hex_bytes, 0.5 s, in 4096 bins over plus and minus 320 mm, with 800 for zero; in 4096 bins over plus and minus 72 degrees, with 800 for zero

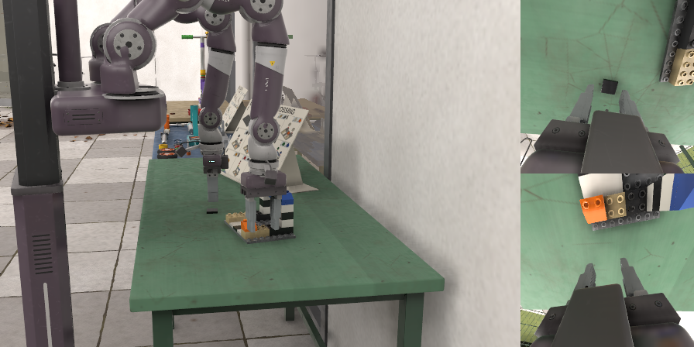R 5 416 1330, -1 100 0, 94 1 35, 48. L -136 431 1664, 1 100 0, 8 0 -100, 49. Base. Camera 480, 0 22 98, 100 0 0

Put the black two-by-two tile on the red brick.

8008008008008008007E87EE8208D28017FD8207BD800800800
